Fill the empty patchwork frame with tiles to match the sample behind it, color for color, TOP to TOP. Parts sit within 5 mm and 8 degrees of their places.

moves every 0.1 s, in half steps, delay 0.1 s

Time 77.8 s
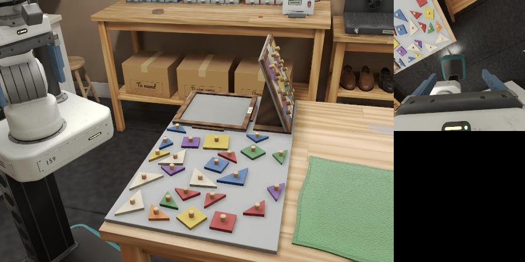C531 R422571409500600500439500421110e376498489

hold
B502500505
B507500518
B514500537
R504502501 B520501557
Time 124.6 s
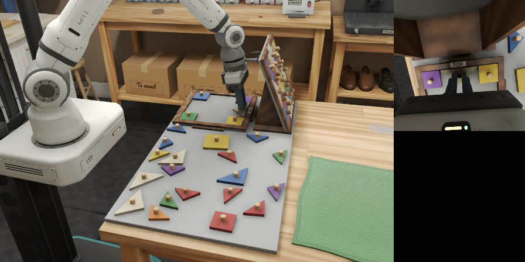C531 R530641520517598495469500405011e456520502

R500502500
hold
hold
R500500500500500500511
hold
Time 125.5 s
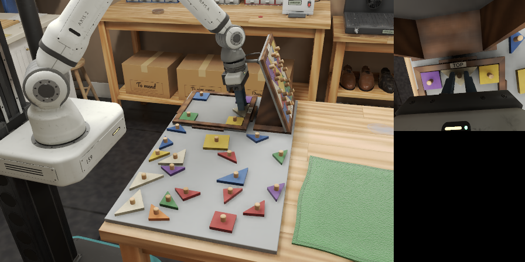C531 R531642520517598495469500405022e456520502

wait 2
R500484500
R498472499
R495472494
R487480485
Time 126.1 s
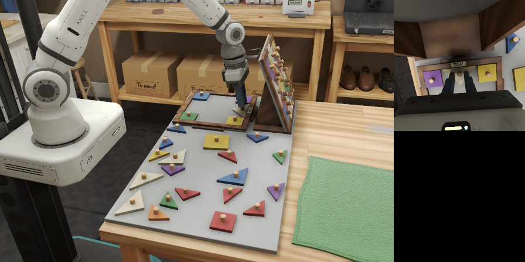C531 R530638520517598495469500405022e454519501

R468486460500500503500
R443490433502498504500
R426494413501498506500
R417498401501498506500
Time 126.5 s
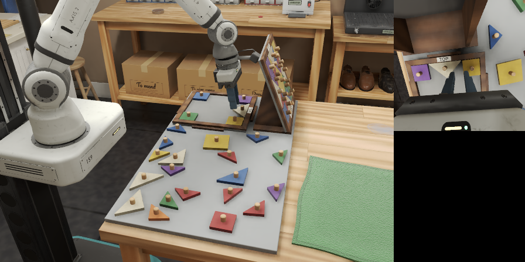C531 R522635509515599496470501405022e449514496

R414500399502498507500
R412500398502498507500
R412500398500498507500
R414500399500498507500
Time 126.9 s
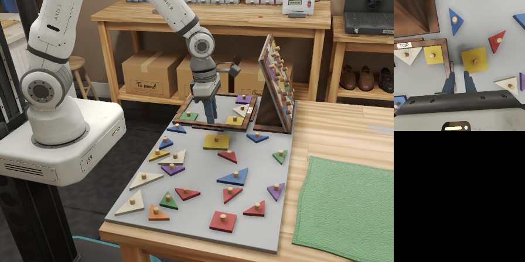C531 R504635487511599498471501404022e438507486

R414500399501500508500
R413500396501500508500
R413500396500498507500
R414500399501498506500
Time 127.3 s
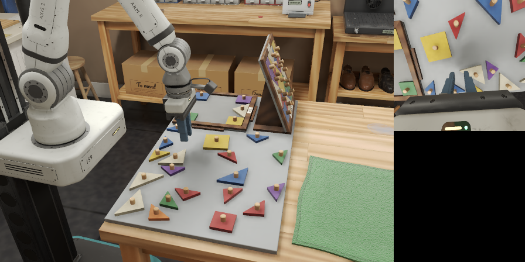C531 R485635465506600499472501404022e428503477

R415502400501498506500
R418508402500498507500
R432512418500498507500
R449512436
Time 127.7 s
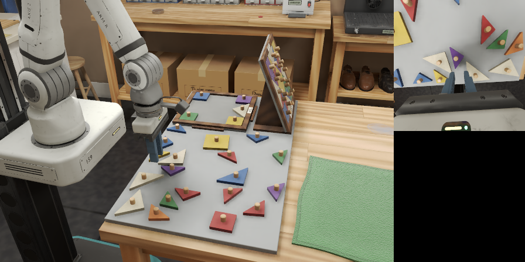C531 R468637444502600501473501404022e420502470

R469508461499500504500
R486506482
R498508493
R500510497
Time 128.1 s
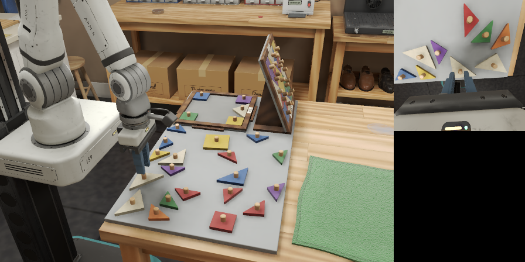C531 R462638437500600501474501404022e419502466

hold
R500502500
hold
hold
R500510500
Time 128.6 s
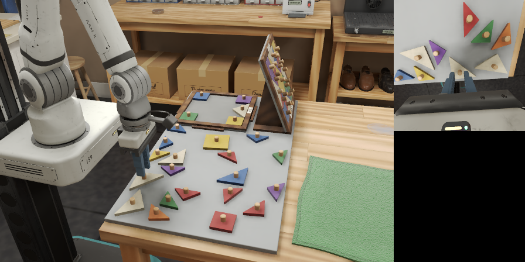C531 R462640436500600500474500404022e421503465

R498518499
R498520499
R500514500
hold
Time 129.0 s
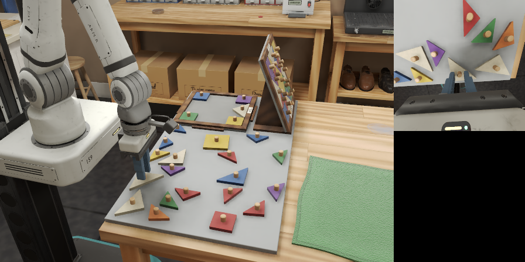C531 R462643436500600500474500404022e423504463

R500502500
R500500500500500500478
hold
hold
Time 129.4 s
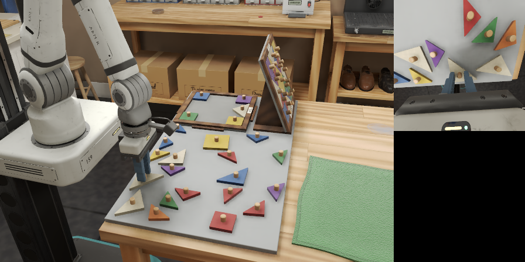C531 R462644436500600500474500404022e424504462

hold
hold
hold
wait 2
R500480500
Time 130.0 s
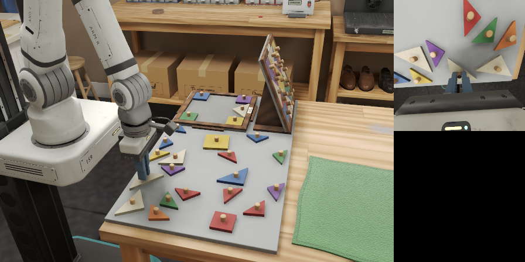C531 R462643436500600500474500404011e424504463

R500458500
R501450506
R508456516500504500500
R526468538500514500500
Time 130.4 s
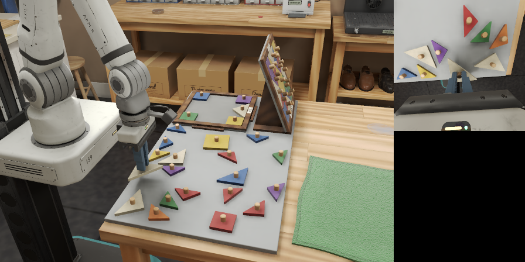C531 R462635437500600500473500404011e418502467

R543480563500522500500
R554490584500528500500
R560498593501534498500
R562500597503536500500
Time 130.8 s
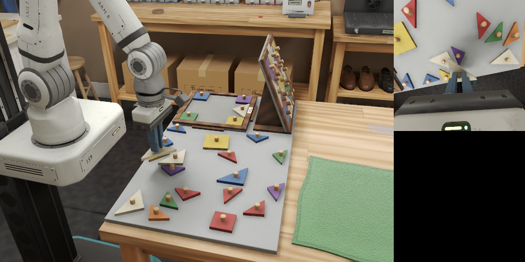C531 R471631452500600499457499410011e417500473

R563500599503534500500
R563500599501534498500
R562502600501534498500
R562502600503534500500
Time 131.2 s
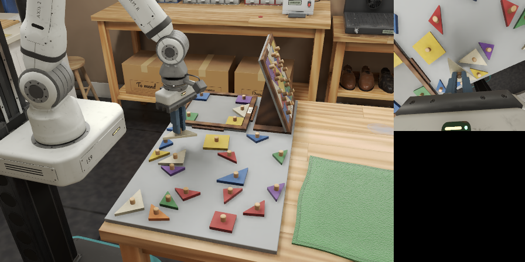C531 R484631473500600499435499424011e423502479

R563502599503536500500
R563506599501536498500
R561510595501532498500
R552516580501526498500
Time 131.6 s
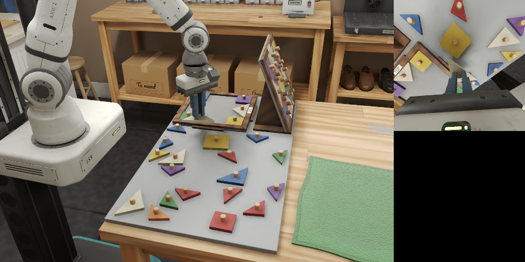C531 R497632494500600499418499443011e433505486

R539518560503522500500
R523514535503514500500
R511508516
R502512507
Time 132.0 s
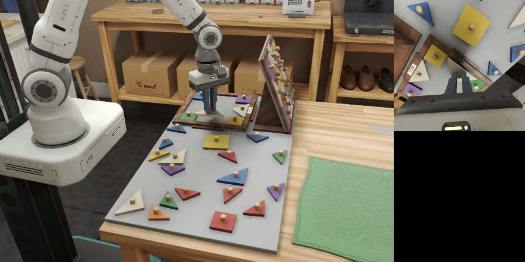C531 R504635505500600500411500455011e441509492

R499516502
R500514500
R501508498
hold
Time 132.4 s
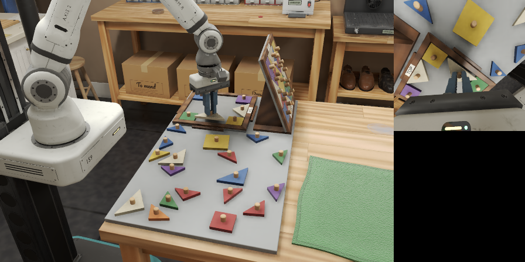C531 R505638506500600500411500455011e443510493

hold
hold
R500510500500502500500
R500518500
R500516497
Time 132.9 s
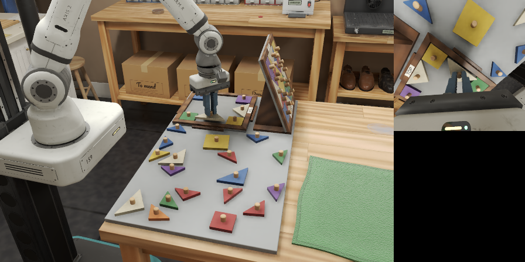C531 R505639506500600500411500455011e444511493

R501508496
R500504497
R500504500
hold
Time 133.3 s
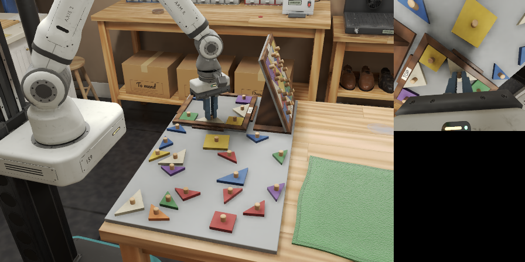C531 R505642505500600501410500456011e446512493

hold
R500500500500500500511
hold
hold
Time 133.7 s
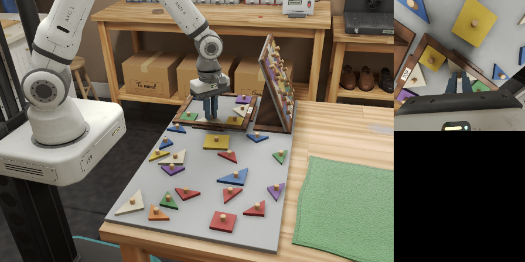C531 R505642505500600500410500456011e446512493

hold
hold
hold
R500486500
R498472499
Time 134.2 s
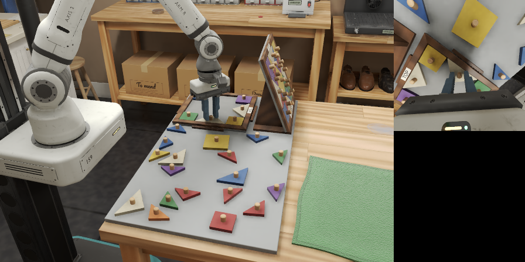C531 R505642505500600500410500456022e446512493

R495470494500498500500
R491478483500496500500
R478486456500492500500
R463490426500488500500
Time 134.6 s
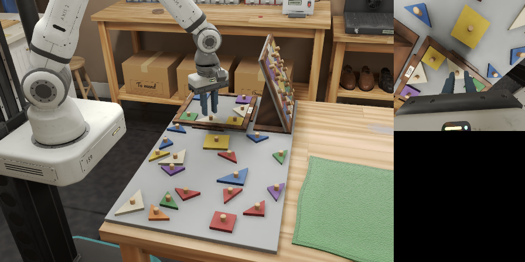C531 R503636503500600500411500454022e442509491

R447494404500484500500
R441498392500482500500
R442500388497480500500
R441500387497480500500
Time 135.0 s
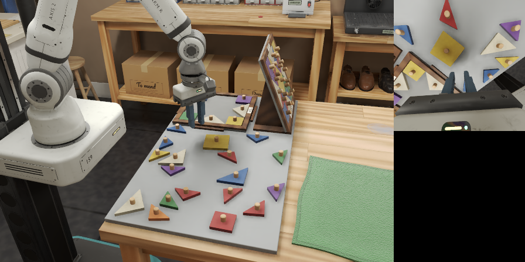C531 R493635481500600501418501443022e434505483

R439500388499480502500
R438500387499480502500
R441500387497480500500
R442500385497480500500
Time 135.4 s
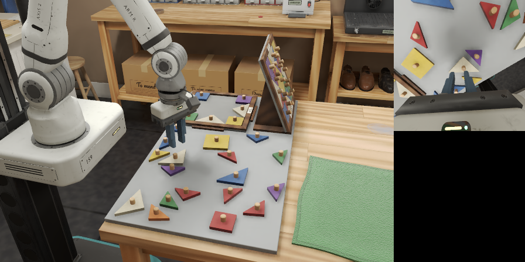C531 R480635457500600501427501432022e427503474

R441500387499480502500
R441500387499480502500
R441504387497480500500
R444508392497480500500
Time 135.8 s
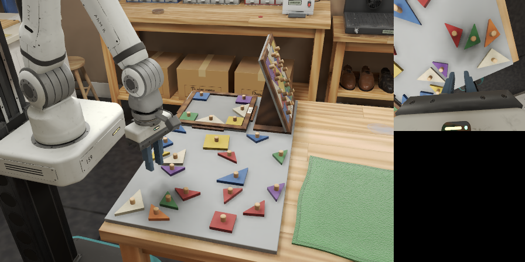C531 R469635436500600501437501423022e422503466

R454512409497484500500
R465512428499488502500
R478510456499492502500
R490506480
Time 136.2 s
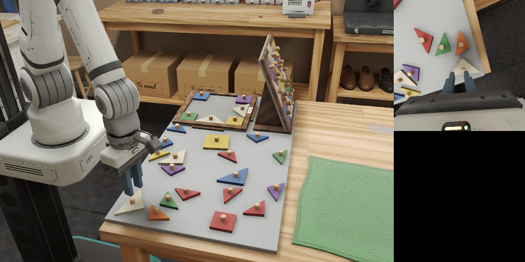C531 R459638415500600501447501415022e420505456

R498506493
R500508497
R501508498
hold
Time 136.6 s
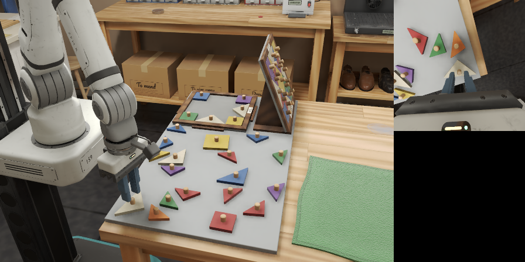C531 R458639413500600501448501415022e421505454

hold
hold
R500508500
R499518502
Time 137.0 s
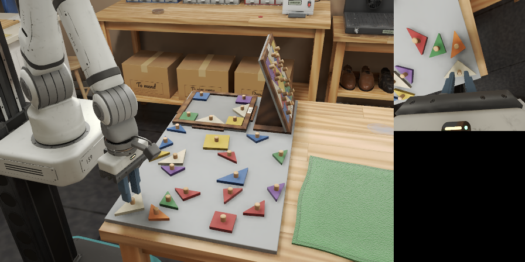C531 R458640413500600500448500415022e421506454

R502520501
R502514501
R500508500
hold
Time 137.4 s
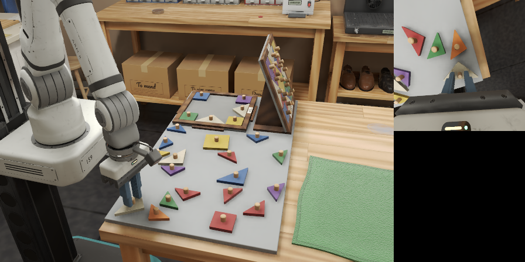C531 R458643414500600501448500415022e423507451

hold
R500498500500500500478
hold
hold
R500500500
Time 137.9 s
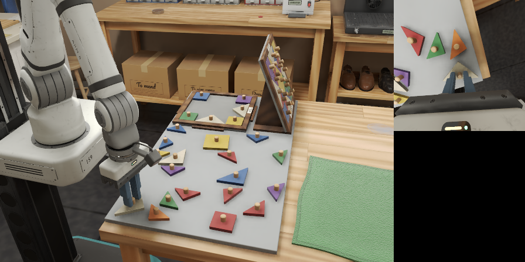C531 R458644414500600500448500415014e423507451

hold
hold
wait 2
R500480500
R499458502
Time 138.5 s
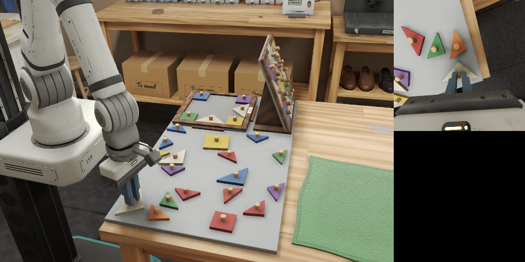C531 R458644414500600500448500415011e423507451

R501450508
R505454519
R516468548500496500500
R525480582500494500500
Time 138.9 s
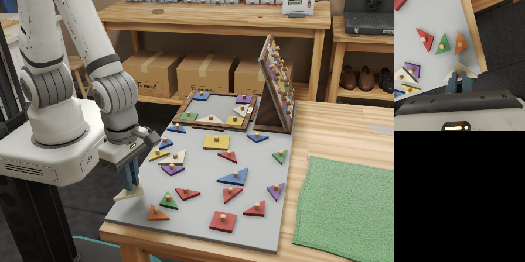C531 R459633417500600500448500415011e418503458

R530492609500494500500
R535498622500494500500
R536500628503492500500
R537500629503492500500
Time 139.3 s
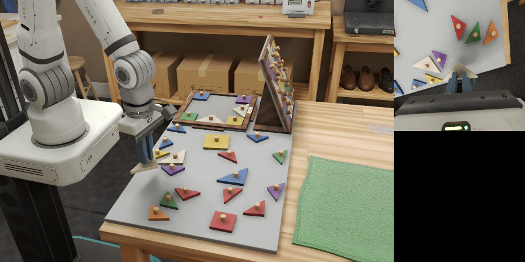C531 R466632440500600499452499412011e416501469

R536500628503492500500
R537500629503492500500
R537500629503492500500
R537500629503492500500
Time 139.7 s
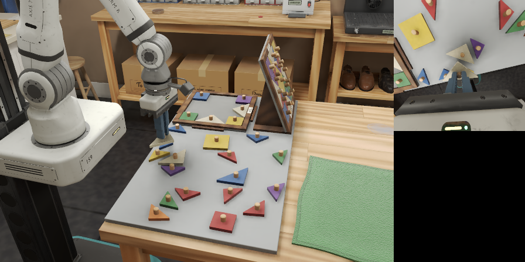C531 R473632468499600499457499410011e416500478

R537500629503494500500
R537502629503494500500
R537502629503492500500
R537502629503492500500
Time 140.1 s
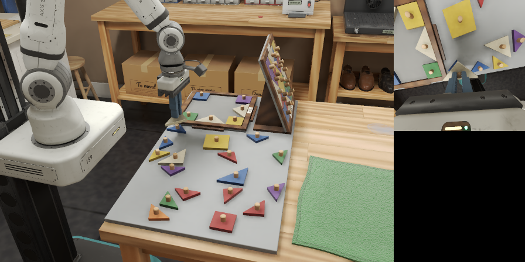C531 R481632496499600499462499407011e421501486

R538506628501492498500
R538510622501492498500
R529516603503494500500
R522518580503496500500
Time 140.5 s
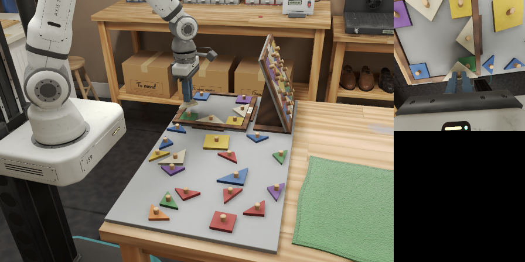C531 R488633522500600499467499405011e429505497

R515514547
R509508522
R502512507
R500516503
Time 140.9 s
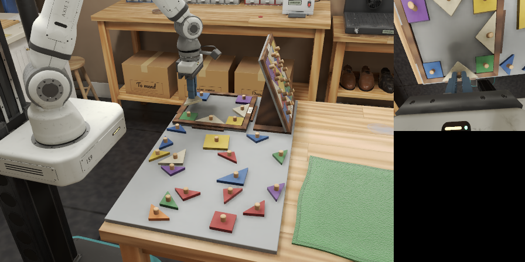C531 R490636531500600500469500405011e434508502

R500514500
R501508498
hold
hold
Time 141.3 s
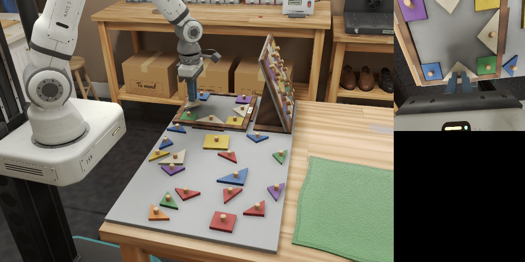C531 R490638531500600500469500405011e436509503

hold
R500510500
R500518500
R499516502
R496508502
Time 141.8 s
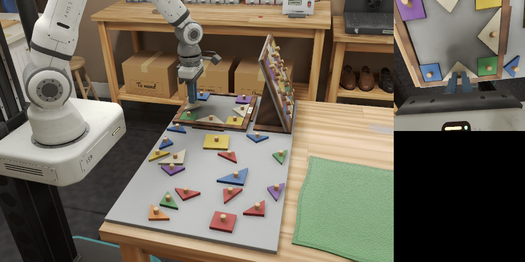C531 R490640531500600500469500405011e438510504

R496506502
hold
R500502500
hold
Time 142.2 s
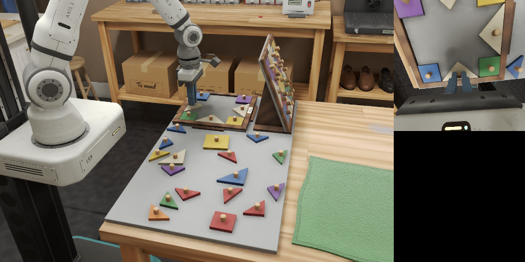C531 R490642531500600500469500405011e439510505

hold
R500500500500500500511
hold
hold
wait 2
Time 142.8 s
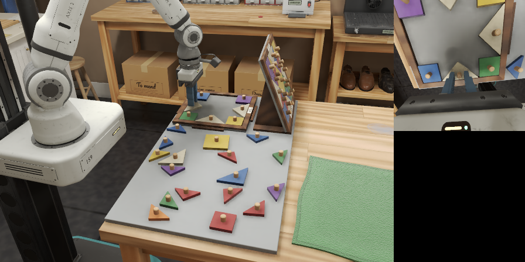C531 R490642531500600500469500405022e439510505

hold
R500486500
R500472497
R499470492
R496478482
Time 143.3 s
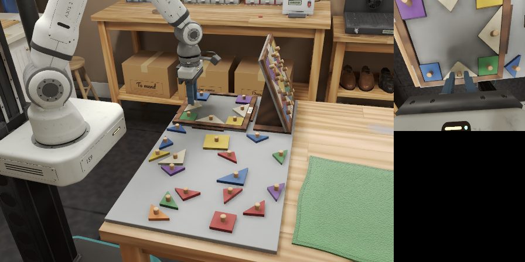C531 R490639531500600500469500405022e437509504

R494486452
R489490419
R486494393
R481498383500498500500
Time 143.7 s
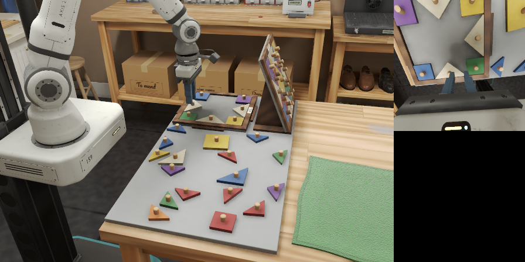C531 R489636521500600500469500405022e433506498

R481500377
R480500374
R480500374
R482500375
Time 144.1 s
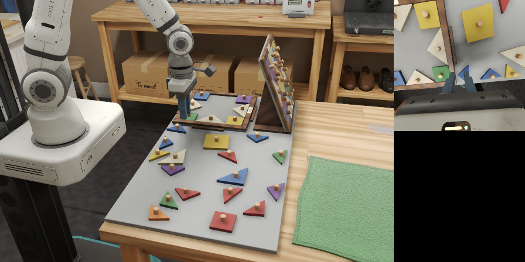C531 R485635495500600501469501405022e428503487

R483504377
R483508381
R485512401497498500500
R488512423
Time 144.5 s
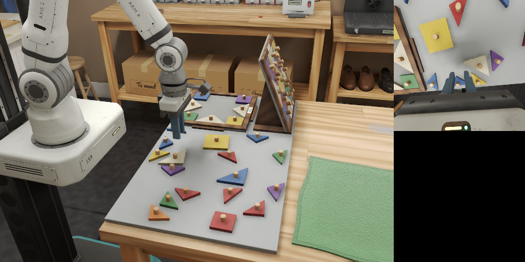C531 R482636469501600501469502405022e427503477

R494510455
R497506478
R500506493
R500508497
